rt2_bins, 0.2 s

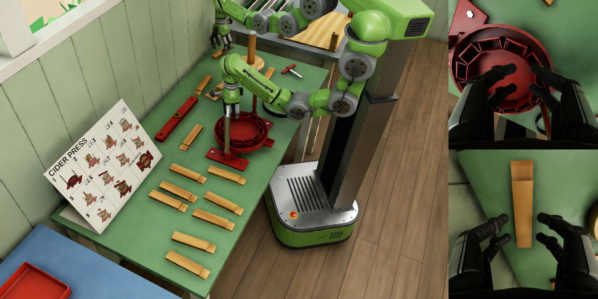R 397 -678 42, 0 0 -100, -66 75 0, 43, tips 18 -29 147, 18 29 147, -18 29 147, -18 -29 147. L 456 -40 116, 0 0 -100, 0 -100 0, 21, tips 18 19 147, 18 -18 146, -18 -18 146, -18 18 146. Base. Camera 689 1178 1228, -11 -67 -73, -99 16 0

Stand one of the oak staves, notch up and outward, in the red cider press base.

0 128 129 115 128 128 128 182 128 132 128 128 125 128 128 125 128 128 132 128 128 128 128 128 128 128 213 128 128 128 128 128 128 128 128 128 128 128 128 128 128 128
